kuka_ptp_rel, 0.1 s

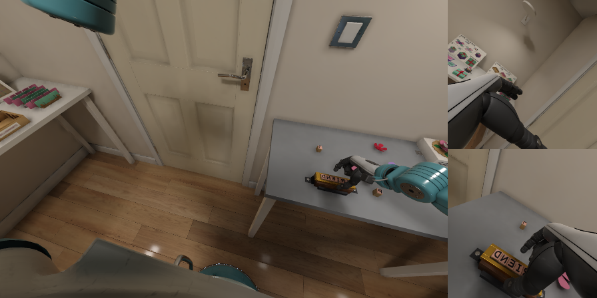R joints 61 64 -75 102 50 -40 55, 527 -291 57, 0 24 -97, 100 0 0, 37, tips 15 11 124, 15 83 125, 6 44 74. L joints -3 147 32 134 -115 105 28, 450 368 542, 93 35 -10, 35 -94 0, 96, tips 15 12 123, 21 -106 124, 4 -106 125. Torso joints 310. Base. Camera 141 20 560, 62 17 -77, 26 -96 0

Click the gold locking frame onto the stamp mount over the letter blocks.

R: PTP_REL {A1 0.99, A2 0.61, A3 0.53, A4 1.12, A5 1.89, A6 -1.09, A7 -0.82}
R: GRIP(35.4)
